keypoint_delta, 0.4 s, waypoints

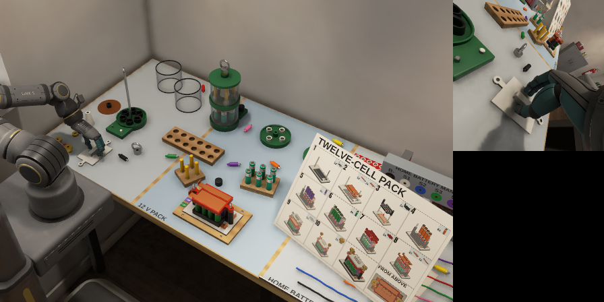R -426 1188 1245, 0 100 0, 83 0 -56, 32, tips 13 17 104, 18 61 105, 4 62 105. Base. Camera 2029, 0 69 72, 100 0 0

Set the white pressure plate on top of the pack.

R500503499507499496492499506t500505500i500495500m500495500 B500500500
